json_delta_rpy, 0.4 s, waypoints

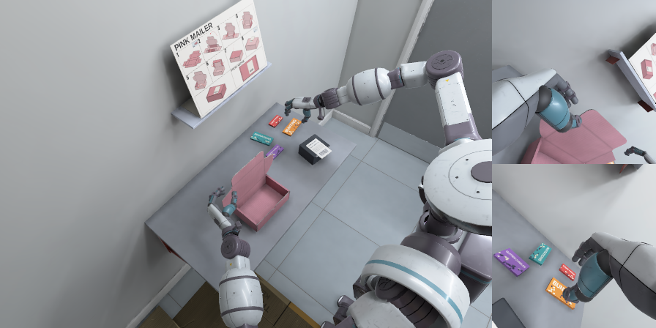R 789 -423 1015, 25 -5 -97, 95 22 23, 71, tips 21 12 153, 30 104 154, 6 104 155. L 703 183 1105, 38 -91 -18, -92 -39 0, 30, tips 21 -33 153, 30 -83 155, 6 -83 155. Base. Camera 167 590 2212, 42 -41 -81, -75 -66 -5

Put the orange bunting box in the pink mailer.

{"right": {"position": {"x": 42.0, "y": -48.4, "z": -19.8}, "rotation": {"roll": 3.1, "pitch": 13.9, "yaw": -6.0}, "grip": 0.68, "thumb": {"thumb_x": 0.0, "thumb_y": -4.9, "thumb_z": 0.0}, "index": {"index_x": 0.0, "index_y": 4.7, "index_z": 0.0}, "middle": {"middle_x": 0.0, "middle_y": 4.0, "middle_z": 0.0}}, "left": {"position": {"x": 0.1, "y": 0.2, "z": 0.5}, "rotation": {"roll": 0.0, "pitch": -0.1, "yaw": 0.0}, "thumb": {"thumb_x": 0.3, "thumb_y": -0.8, "thumb_z": 0.0}, "middle": {"middle_x": 0.0, "middle_y": 0.6, "middle_z": 0.0}}, "base": {"forward": 0.1, "left": -0.1, "turn_left": 0.0}}
